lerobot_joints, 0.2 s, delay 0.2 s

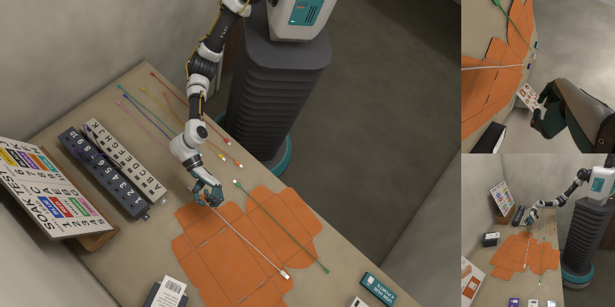R joints 14 25 87 75 -42 -126, 613 -301 975, 92 -12 -36, 15 99 5, 4, tips 17 33 106, 18 61 107, 7 43 75, -10 40 66, -22 39 59. Torso joints 458. Base. Camera 880 -344 2041, -40 11 -91, 3 99 11
{"j1.pos": 14.1, "j2.pos": 25.1, "j3.pos": 87.4, "j4.pos": 75.4, "j5.pos": -41.6, "j6.pos": -126.0, "grip.pos": 4, "thumb_x.pos": 17.4, "thumb_y.pos": 33.3, "thumb_z.pos": 106.0, "index_x.pos": 18.2, "index_y.pos": 60.7, "index_z.pos": 107.4, "middle_x.pos": 6.5, "middle_y.pos": 43.3, "middle_z.pos": 74.5, "ring_x.pos": -10.1, "ring_y.pos": 40.3, "ring_z.pos": 66.3, "little_x.pos": -21.6, "little_y.pos": 39.3, "little_z.pos": 59.2, "t1.pos": 458.1, "forward.pos": 0.0, "left.pos": 0.0, "turn_left.pos": 0.0}

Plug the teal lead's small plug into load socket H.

{"j1.pos": 13.5, "j2.pos": 26.9, "j3.pos": 87.8, "j4.pos": 75.3, "j5.pos": -43.5, "j6.pos": -125.5, "grip.pos": 4, "thumb_x.pos": 17.5, "thumb_y.pos": 32.7, "thumb_z.pos": 106.2, "index_x.pos": 18.2, "index_y.pos": 60.8, "index_z.pos": 107.4, "middle_x.pos": 6.5, "middle_y.pos": 43.4, "middle_z.pos": 74.6, "ring_x.pos": -10.1, "ring_y.pos": 40.4, "ring_z.pos": 66.4, "little_x.pos": -21.3, "little_y.pos": 39.3, "little_z.pos": 59.3, "t1.pos": 458.1, "forward.pos": -0.3, "left.pos": 0.2, "turn_left.pos": 0.1}
